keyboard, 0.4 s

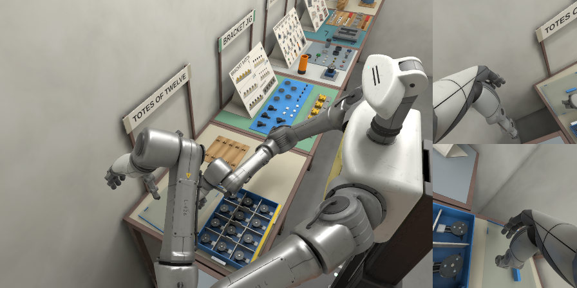R -127 1047 684, -12 99 11, -87 -5 -50, 52, tips 13 17 134, 26 87 136, 7 84 136, -11 43 71. L -229 643 501, 0 100 0, 91 0 -41, 104, tips 9 10 133, 25 -112 135, 6 -113 135, -11 -113 131. Base. Camera 1133, -2 70 71, 100 3 0

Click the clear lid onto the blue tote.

R> a32 f1 w53 k5 e34 l1 x18 thumb 0 4 0 index 0 -9 0 middle 0 -7 0
